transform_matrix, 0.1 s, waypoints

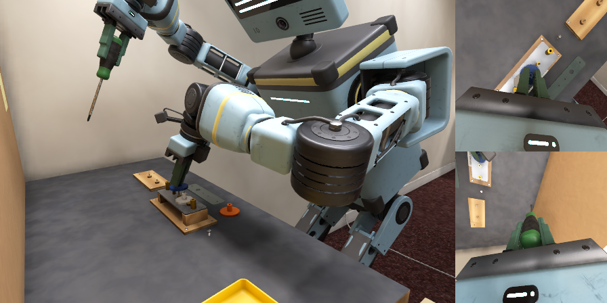R 614 -84 376, 40 12 -91, 69 61 39, 29. L 499 4 87, 27 -33 -91, -77 -63 0, 10. Base. Camera 658 641 322, -41 -88 -25, -91 42 -2
right matrix: -0.603 0.688 0.404 0.614 0.782 0.611 0.124 -0.084 -0.162 0.390 -0.906 0.376; gripper: 0.029
left matrix: 0.576 -0.773 0.266 0.499 -0.702 -0.634 -0.325 0.004 0.420 0.001 -0.908 0.087; gripper: 0.010
base: 0.000 0.000 0.000

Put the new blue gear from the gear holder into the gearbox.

right matrix: -0.604 0.691 0.398 0.614 0.782 0.610 0.127 -0.084 -0.155 0.387 -0.909 0.376; gripper: 0.001
left matrix: 0.576 -0.773 0.266 0.499 -0.700 -0.635 -0.326 0.004 0.421 0.002 -0.907 0.084; gripper: 0.000
base: -0.001 0.000 0.000
